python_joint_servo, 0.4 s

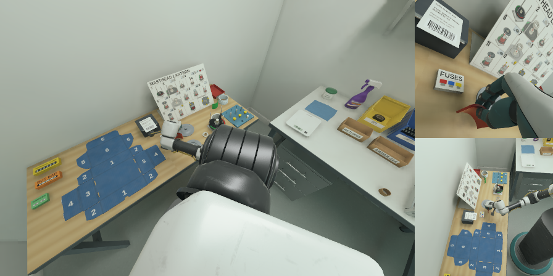R joints -1 27 88 -12 -68 60, 400 -500 860, -4 -12 -99, 58 -81 7, 0, tips 15 41 124, 24 54 125, 6 55 125, -10 40 59, -21 40 54. Torso joints 460. Base. Head -69 54. Camera 17 -73 1553, 22 -55 -81, -93 -37 0
arm.servo_j([-0.021, 0.463, 1.527, -0.209, -1.193, 1.053])
arm.gripper.move(0.000)
arm.move_thumb(0.015, 0.041, 0.124)
arm.move_index(0.024, 0.054, 0.125)
arm.move_middle(0.006, 0.055, 0.125)
arm.move_ring(-0.010, 0.040, 0.059)
arm.move_little(-0.021, 0.040, 0.054)
torso.move(0.460)
base.move(0.000, 0.000, 0.000)
head.move(-1.196, 0.940)

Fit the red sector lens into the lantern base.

arm.servo_j([-0.024, 0.475, 1.543, -0.197, -1.207, 1.051])
arm.move_thumb(0.016, 0.055, 0.119)
arm.move_index(0.022, 0.047, 0.123)
arm.move_middle(0.006, 0.049, 0.122)
arm.move_ring(-0.011, 0.041, 0.057)
arm.move_little(-0.021, 0.041, 0.051)
head.move(-1.195, 0.940)
